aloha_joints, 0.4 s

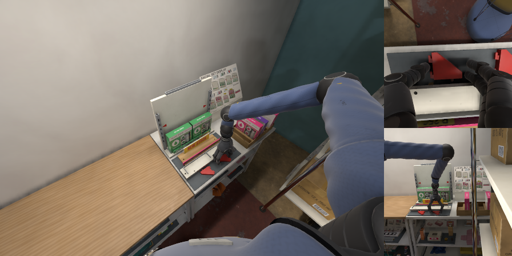R joints 84 47 -120 101 -64 -4 33, 622 -351 882, -17 -3 -99, -34 94 3, 84, tips 0 -54 177, 15 52 178, -15 52 178. Torso joints 933. Base. Camera 136 -24 1750, 68 -14 -72, -20 -98 0
[1.463, 0.821, -2.102, 1.771, -1.111, -0.076, 0.582, 0.55, 0.000, -0.054, 0.177, 0.015, 0.052, 0.178, -0.015, 0.052, 0.178, 0.933, 0.000, 0.000, 0.000]

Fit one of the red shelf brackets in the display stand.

[1.463, 0.818, -2.103, 1.770, -1.113, -0.080, 0.586, 0.35, 0.000, -0.037, 0.177, 0.015, 0.034, 0.178, -0.015, 0.038, 0.178, 0.933, 0.000, 0.000, 0.000]
